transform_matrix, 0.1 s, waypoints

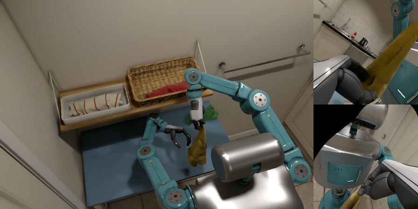R 330 31 512, -17 -29 -94, -86 52 0, 0, tips 9 49 121, 19 34 118, 2 55 129. L 392 83 252, -99 -7 -14, -7 100 0, 36, tips 15 -22 124, 21 -72 125, 4 -72 125. Base. Camera -164 346 1386, 60 -14 -79, -27 -96 -3
right matrix: -0.487 -0.856 -0.172 0.330 -0.805 0.516 -0.292 0.031 0.338 -0.004 -0.941 0.512; gripper: 0.000; thumb: 0.009 0.049 0.121; index: 0.019 0.034 0.118; middle: 0.002 0.055 0.129
left matrix: -0.136 -0.069 -0.988 0.392 -0.010 0.998 -0.069 0.083 0.991 0.001 -0.136 0.252; gripper: 0.036; thumb: 0.015 -0.022 0.124; index: 0.021 -0.072 0.125; middle: 0.004 -0.072 0.125
base: 0.000 0.000 0.000

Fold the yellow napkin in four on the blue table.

right matrix: -0.492 -0.853 -0.174 0.330 -0.802 0.522 -0.291 0.031 0.339 -0.004 -0.941 0.512; thumb: 0.020 0.079 0.103; index: 0.018 0.023 0.112; middle: 0.006 0.035 0.117
left matrix: -0.143 -0.078 -0.987 0.381 -0.013 0.997 -0.077 0.082 0.990 0.001 -0.143 0.251; middle: 0.004 -0.071 0.125
